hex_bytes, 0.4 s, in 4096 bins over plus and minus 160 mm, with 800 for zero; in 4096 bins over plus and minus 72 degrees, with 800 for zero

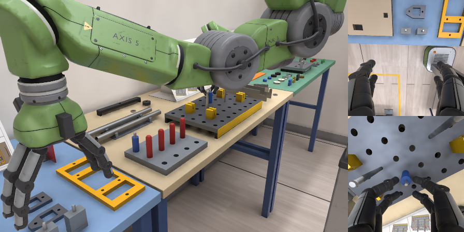R 150 369 1205, -2 100 1, -93 -1 -37, 28, tips 18 -22 147, 18 22 147, -18 22 147, -18 -21 146. L -177 269 364, 0 100 0, 63 0 78, 126, tips 18 74 147, 18 -74 147, -18 -74 147, -18 74 147. Base. Camera 1322, 0 38 93, 100 1 0

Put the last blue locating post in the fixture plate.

87991A5F6800800800C6A800800800800800800800800800800800800800800800800800800000800800800800800800800800800800800800800800800
